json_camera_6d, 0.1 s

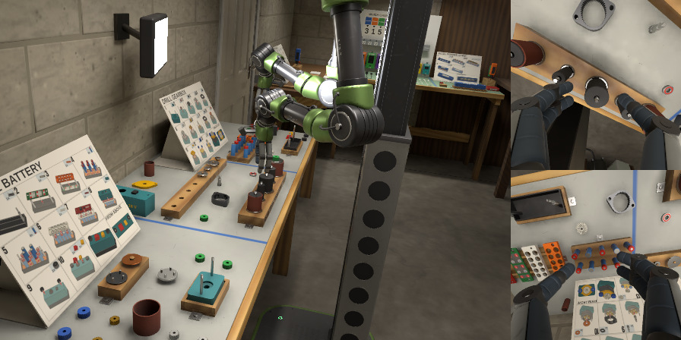R 31 -258 1883, -8 93 36, -29 32 -90, 60, tips 0 -39 145, 12 38 147, -12 38 147. L 18 -20 1492, -8 93 36, -20 -37 91, 65, tips 0 42 145, 12 -40 146, -12 -40 147. Base. Camera 648, 8 -93 -36
{"right": {"position": [0.031, -0.258, 1.883], "rotation": [0.954, 0.181, -0.240, -0.288, 0.325, -0.901], "gripper": 0.060, "thumb": [0.000, -0.039, 0.145], "index": [0.012, 0.038, 0.147], "middle": [-0.012, 0.038, 0.147]}, "left": {"position": [0.018, -0.020, 1.492], "rotation": [-0.976, -0.006, -0.216, -0.198, -0.367, 0.909], "gripper": 0.065, "thumb": [0.000, 0.042, 0.145], "index": [0.012, -0.040, 0.146], "middle": [-0.012, -0.040, 0.147]}, "base": [0.000, 0.000, 0.000]}

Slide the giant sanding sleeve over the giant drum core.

{"right": {"position": [0.031, -0.258, 1.883], "rotation": [0.954, 0.181, -0.239, -0.288, 0.326, -0.901], "gripper": 0.060, "thumb": [0.000, -0.039, 0.146], "index": [0.012, 0.038, 0.147], "middle": [-0.012, 0.038, 0.147]}, "left": {"position": [-0.046, -0.023, 1.458], "rotation": [-0.945, 0.039, -0.325, -0.316, -0.364, 0.876], "gripper": 0.066, "thumb": [0.000, 0.042, 0.145], "index": [0.012, -0.041, 0.146], "middle": [-0.012, -0.041, 0.147]}, "base": [0.000, 0.000, 0.000]}
